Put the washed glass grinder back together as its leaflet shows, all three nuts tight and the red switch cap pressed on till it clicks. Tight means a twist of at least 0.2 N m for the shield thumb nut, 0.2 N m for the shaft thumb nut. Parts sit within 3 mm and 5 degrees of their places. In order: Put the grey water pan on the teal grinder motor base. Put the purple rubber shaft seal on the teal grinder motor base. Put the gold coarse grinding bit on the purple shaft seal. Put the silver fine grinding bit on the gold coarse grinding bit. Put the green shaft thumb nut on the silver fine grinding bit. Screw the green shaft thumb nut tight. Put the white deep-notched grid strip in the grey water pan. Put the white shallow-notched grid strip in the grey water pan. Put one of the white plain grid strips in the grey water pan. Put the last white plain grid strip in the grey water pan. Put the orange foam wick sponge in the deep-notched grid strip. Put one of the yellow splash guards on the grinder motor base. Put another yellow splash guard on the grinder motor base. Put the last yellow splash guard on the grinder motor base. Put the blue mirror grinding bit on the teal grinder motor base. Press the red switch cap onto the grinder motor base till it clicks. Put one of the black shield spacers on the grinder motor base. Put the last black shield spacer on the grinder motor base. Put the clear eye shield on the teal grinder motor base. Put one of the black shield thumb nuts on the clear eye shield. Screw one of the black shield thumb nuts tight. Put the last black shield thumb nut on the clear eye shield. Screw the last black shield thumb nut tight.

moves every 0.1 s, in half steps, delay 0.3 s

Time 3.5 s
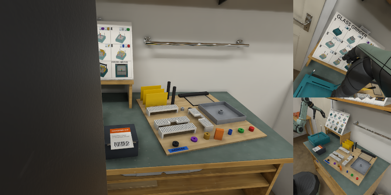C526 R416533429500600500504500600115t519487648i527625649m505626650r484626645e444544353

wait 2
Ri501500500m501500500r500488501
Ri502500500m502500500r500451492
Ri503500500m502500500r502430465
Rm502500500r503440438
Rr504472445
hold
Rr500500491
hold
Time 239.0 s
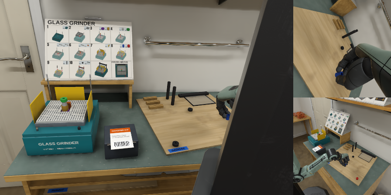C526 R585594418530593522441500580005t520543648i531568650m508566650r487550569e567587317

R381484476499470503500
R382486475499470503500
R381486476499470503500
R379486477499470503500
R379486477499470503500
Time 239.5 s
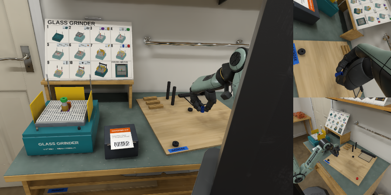C526 R553586412524593529421501561005t520543648i531568650m509566650r487552568e568587316

R379486477498468504500
R378486475498466504500
R376486476499466503500
R376486476499466503500
R378486475499466503500
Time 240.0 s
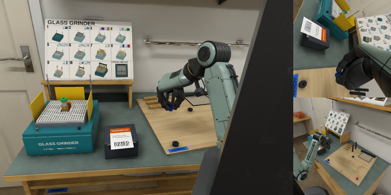C526 R523582406516593533408502539005t520543648i531568650m509566650r487552568e566587323

R379486477499466503500
R379486477498468504500
R378484475498468504500
R378484475499466503500
R379486477499466503500
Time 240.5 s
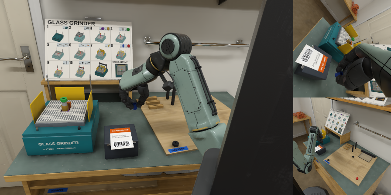C526 R486578399504593536400502506005t520543648i531568650m509566650r487552568e551584337

R379486477499466503500
R377484478499466503500
R376484476499466503500
R378490475499466503500
R379498477499468503500
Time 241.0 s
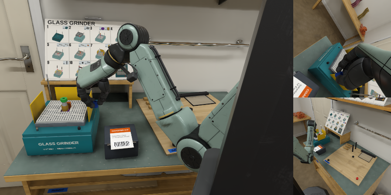C526 R452574392493593535403502475005t520543648i531568650m509566650r487552568e532577347

R385516478499468503500
R393538480499470503500
R420558484498478504500
R450570490499486506500
R477564494501492504500
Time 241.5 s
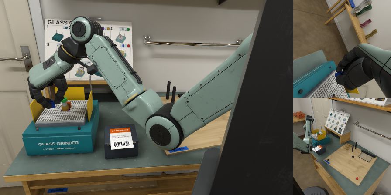C526 R422574387484594532414502449005t520543648i531568650m509566650r487552568e516567351

R495550496
R501528497
R500510500t499508498i499497499
Rt499507498m499495498
Rt499506498i499498499
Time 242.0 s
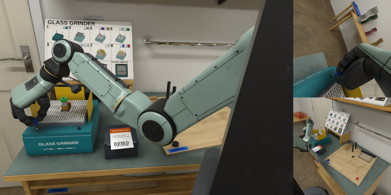C526 R409591384479594529421501439005t520543648i531568650m509566650r487552568e513565351

Rm499496498
R502500499
R503504498
R502506499
R500508500
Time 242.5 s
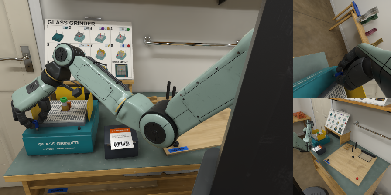C526 R409592384478593529421500439006t520542648i531568650m508566650r487552568e513566350

R500510500
R502512499
R500510500
R500510500
hold
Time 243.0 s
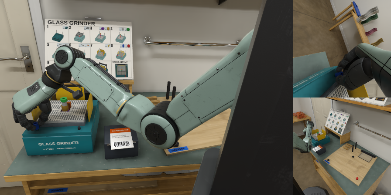C526 R409594384478593529420500439006t520542648i531568650m508566650r487552568e514567350

hold
hold
Rt499505499i500498500m500497499
Rt500502500i500499500m500499500
Rt500499500i500501500m500501500
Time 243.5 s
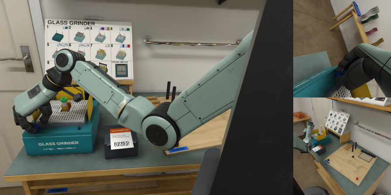C526 R410596384478593529421500439006t519542648i531568650m508566650r487552568e515567350

hold
Ri500501500
Rt500499500i500501500m500501500
Rt500497500i500503500m500503500
Rt500494500i500506500m500508500r500499503
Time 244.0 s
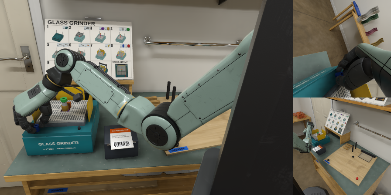C526 R410596384478593529421500439008t519541648i531569650m508567650r487552568e515567350

Rt500496500m500508500r500497507
Rt500498500r500497508
Rt500501500r500498507
R500484500r500499505
R500464500r500500503
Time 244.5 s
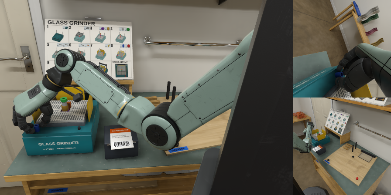C526 R410596384478593529421500439020t519536648i531575650m508575650r487550573e515567350

R503442501r500500502
R506426501500502500500t500498500i500501500m501501500
R525414505498508501500t500496500i500504500m501504500
R550412510498514501500
R580440516497522502500
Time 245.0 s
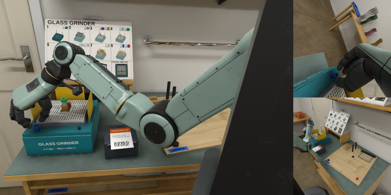C526 R410588384478593529421500439020t519537648i531576650m508576650r487548579e513566350

R604476520495528503500
R615502522497532502500
R616512524498532504500
R616516524498532504500
R616516524497534502500
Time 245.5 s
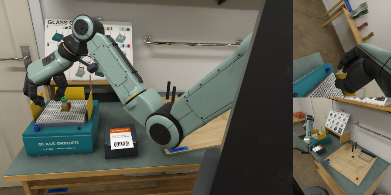C526 R430571388480593531410496456028t519533648i531580650m509580650r487548580e524572350

R616516524497534502500
R616516524497532502500
R616514524495532503500
R616514524495534503500
R616516524497534502500
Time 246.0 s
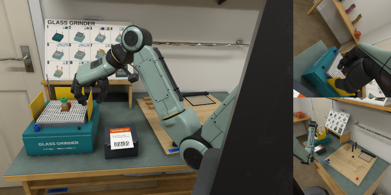C526 R462574395486593533402490486028t519533648i531580650m509580650r487548580e546583341

R616516524496532501500
R616516524494532502500
R618516525494532502500
R618516525494534502500
R616514524494534502500
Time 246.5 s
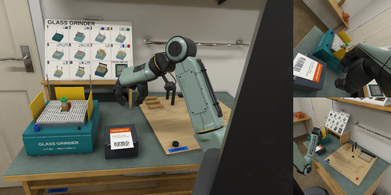C526 R491577401491594533402486514028t519533648i531580650m509580650r487548580e560586331

R614514523494532502500
R612516524494532502500
R612516524494532502500
R612514524493530500500
R613514526491530501500
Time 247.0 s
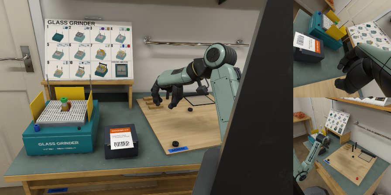C526 R524581408496596529411483543028t519533648i531580650m509580650r487548580e568587320

R616514526491532501500
R618514525491534501500
R618516525491534501500
R619514527491532501500
R619514527488532501500
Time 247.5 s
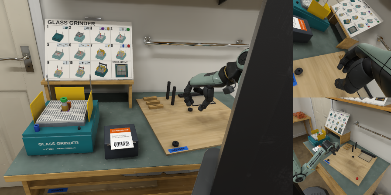C526 R555585414500598522428484568028t519533648i531580650m509580650r487548580e568587320

R619514527488532501500
R619514527489532502500
R618514525489532502500
R618514525489532502500
R615524525491530501500
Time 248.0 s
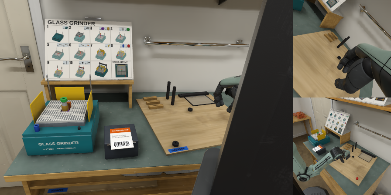C526 R591589422501599511456491589028t519533648i531580650m509580650r487548580e576586332

R609540524491528501500
R584556519493522500500
R554566512494516499500
R528564506
R510552501
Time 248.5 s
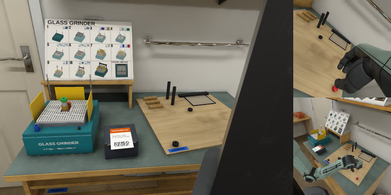C526 R622596428499600501482498598028t519533648i531580650m509580650r487548580e586583341

R502534499
R500514500502502499500
hold
hold
R498518501
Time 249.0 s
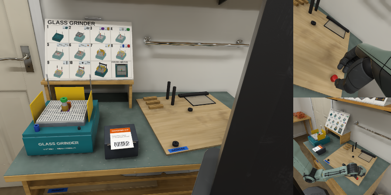C526 R627609429500600500487500599028t519533648i531580650m509580650r487548580e585584339

R498536501499500498500
R500540500
R500534500t500502500i500498500m500497500
R500520500t500506500i500495500m500494500
Rt500505500i500495500
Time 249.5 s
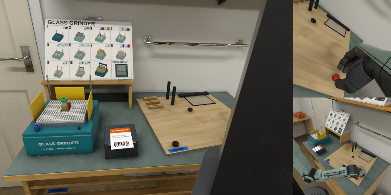C526 R627615430500600499487501599028t519533648i531580650m509580650r487548580e583585338

Rt500504500i500495500m500494499
Rt500504500i500495500m500494500
Ri500495500m500494500
Rt500499500i500495500m499500500
Rt500505499i499498499m499497498
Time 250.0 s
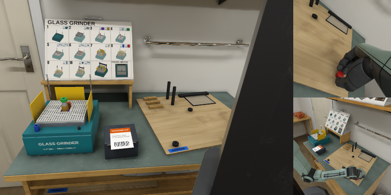C526 R627618430500600500487500599017t519538649i531574650m509574650r487548580e583585337

Rt501515496i499495498m499493497r500500498
Rt502521494i498493497m500490496r500500496
Rt502519494
Ri498491497r500500496
Rm499490496r500500497
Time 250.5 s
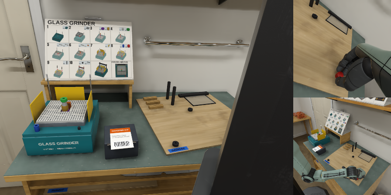C526 R627618430500600500487500599012t519539649i531571650m508571650r487548579e583585337

R500498500r500500497
R500482500500498500500r500501497
R499462498500496500500
R492440498500492500500r500501497
R481424496503488501500t502519494i499490497r500501497
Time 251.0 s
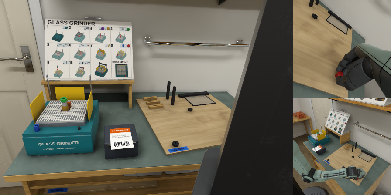C526 R627618430500600500487501599011t519540649i531571650m508570650r487548573e583585337

R456414491504482499500t502521493i498489496m499489495
R431416486504476499500t502524491i498488495m499488494r500501498
R407432480504472499500t503525491m500487494r499502499
R394450474506468498500i498488496
R384466474509466499500
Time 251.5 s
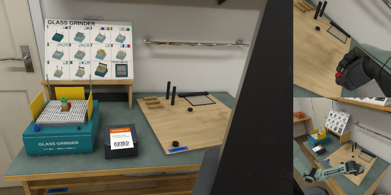C526 R620598428502600503475498597010t519540649i531570650m507570650r487550569e584584340

R381478473507468500500
R381486473507468500500
R380488474507466500500
R379488472506466501500
R380486471504466502500
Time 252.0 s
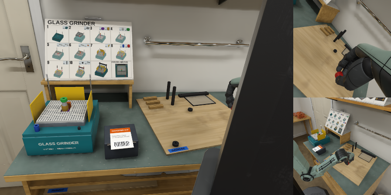C526 R590587421503599511448492585010t520541649i531570650m509570650r486552568e575586333

R381486473504466502500
R380488474504464502500
R380486474502464503500
R382486475501464504500
R381486476501464504500
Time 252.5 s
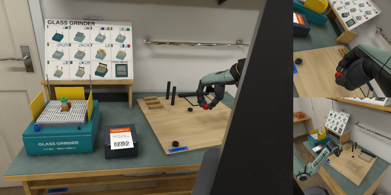C526 R560584415500599516426490567010t520541649i531570650m509570650r486552568e570587327

R380486474499464503500
R380486474498462501500
R381484476498462501500
R381486476496464501500
R380486474494464499500
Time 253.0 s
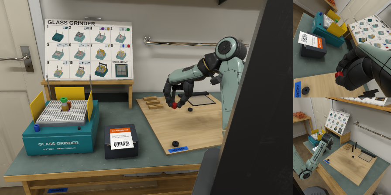C526 R524580406495599516407489535010t520541649i531570650m509570650r486552568e565586333

R378486475494464499500
R378484475494464499500
R380484474495464496500
R380486474495464496500
R378492475492464496500
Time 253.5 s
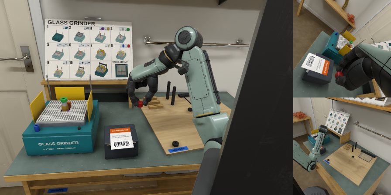C526 R494576400493599510400493505010t520541649i531570650m509570650r486552568e555583345

R378502475494464494500
R384522476495466496500
R396542477495468496500
R426560482496478498500
R456568491498488501500
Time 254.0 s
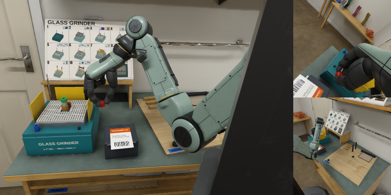C526 R461574393498600503404499471010t520541649i531570650m509570650r486552568e533574357

R481562496499494503500
R494548499
R499526498
R499508498t502522492i497490496m498488494r500500499
Rt502517494i498492497m499490495
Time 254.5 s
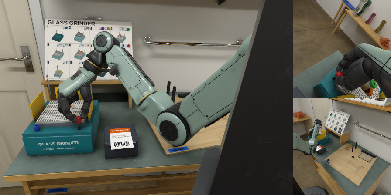C526 R444590389501600500411501454010t520541649i531570650m509570650r486552568e526571356

hold
Rm500491496
R503502501
R504506502
R504508502
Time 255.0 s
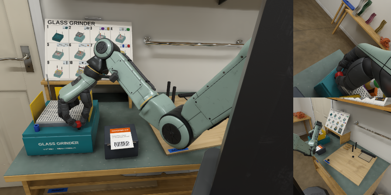C526 R443592389500600500411500454011t520540648i531570650m508570650r486552567e527571356

R501508502
R500508500
R500510500t501520494i498491497m499490496
R500510500t502522492i498489496m499488495
R500508500t501521493i498490496m499489495
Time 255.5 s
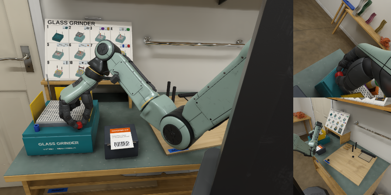C526 R444594389500600500411500454011t520540648i531570650m508570650r486552567e527572356

Rt501517494i498492497m500491495
Rm500491496
hold
hold
R502504499t501519494i498491497m499490496
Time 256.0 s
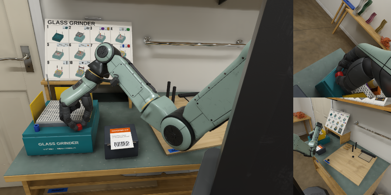C526 R444596389500600500411500454010t520540648i531570650m508570650r486552567e528572355

R502508499t501517495m499491496
R500512500t501519494m499490496
R501514502t502521493i498490497m500489495
R501516502500500500500t502524492i498489497m500488495
R501518502t502525491i498488496m500488494
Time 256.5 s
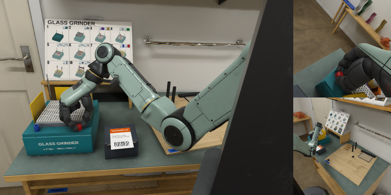C526 R444596389500600500411500454010t519540648i531570650m508570650r486552567e528572355

hold
hold
R500512500
R500508500
R501504502
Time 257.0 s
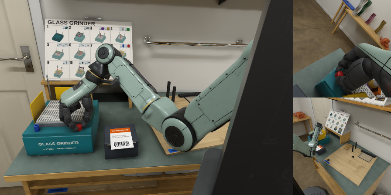C526 R444597389499600501411499454010t520540648i532569650m508569649r486552567e528572355

R501500502t501519494i497492497m499491496
R500500500t500506498i499497499m500497499
Rt500499500i501500500m500500499
Ri501500500m500501500
Rt500499500i500501500m500501500
Rm500501500
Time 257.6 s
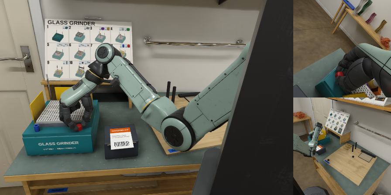C526 R444596389500600500411500454013t520538649i532571650m508571649r486552567e528572355

Rt500497500i500503500m500503500
Rt500494500i500508500m500508500r500498504
Ri500509499m500509500r501497507
Rt500498500i499505500m500505500r501497509
Rm500501500r501498507
Ri499499500r500500505
Ri499499500r500500503
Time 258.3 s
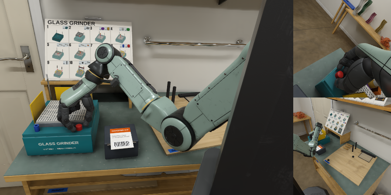C526 R444596389500600500411500454028t520532649i532580650m508580649r487549574e528572355

Rr500500502
hold
R502496499r500500501
R502480499
R501462502
R501440502
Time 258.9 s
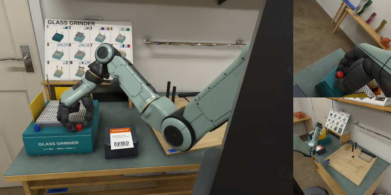C526 R444596389500600500411500454027t520533649i531579650m508579649r487548579e528572355

R505424504500502500500t500501500i500499500m500499500
R519412518500508500500t500502500
R539414537499518498500t500506498i500497499m500498499r500500498
R561442560497528499500t500501500i500499500m500501500r499500500
R580478577497536499500m500500501r500500501
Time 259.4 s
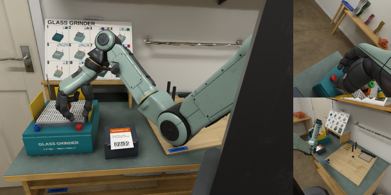C526 R445581390499600501410500456026t520534649i531578650m508579649r487548580e524568360

R586500582499538498500t500497501m500500501r500500501
R587508581501538497500
R586510582502540499500
R587512584502540499500
R587512584500540500500
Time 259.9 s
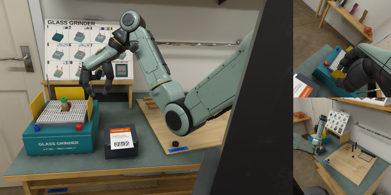C526 R462571407499600500402499481023t520535648i531577650m508579650r487548580e532569366

R587512584500540500500
R587512584501538497500
R587512581501540497500
R586512582502540499500
R586512582502540499500
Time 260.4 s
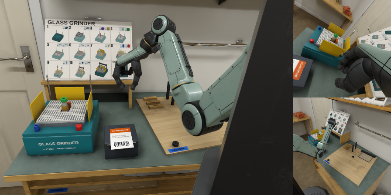C526 R488574432499600500403499523024t520534649i531577650m508578650r487548580e547571370

R587512584502540499500
R587512584503540498500
R587510584503540498500
R586510582502540499500
R586512582502538499500
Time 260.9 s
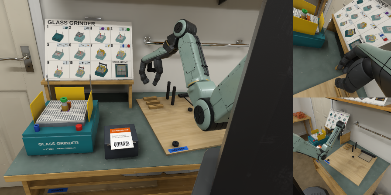C526 R512577455499600499418500558024t520534649i531577650m508578650r487548580e556570375

R582516580502536499500
R571524568502534499500
R557530553503528498500
R535536534502516496500
R515536516502508499500
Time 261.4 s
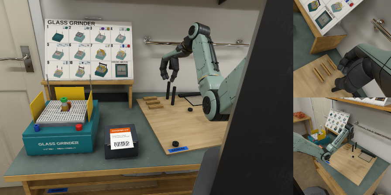C526 R535581478499600499444500583024t520534649i531577650m508578650r487548580e563566382

R504522507
R501508502502500499500
hold
hold
R497514499
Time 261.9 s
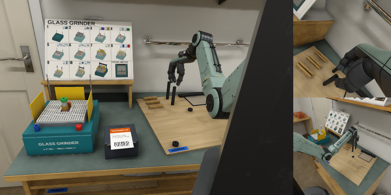C526 R542588485500600500454500589024t520534649i531577650m508578650r487548580e565566382

R496528498
R496536498
R500536500
R500532500
R500524500t500502500i500498500m500498500
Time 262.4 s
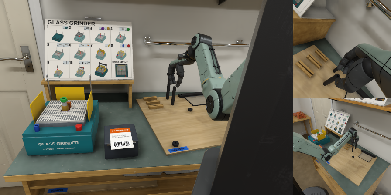C526 R542592484500600500454500589024t520534649i531577650m508578650r487548580e564567380

R500514500t500505500i500495500m500495500
Ri500495500m500495500
Rt500504500i500495500m500495500
Rt500504500i500495500m500495500
Rt500504500i500495500m500495500
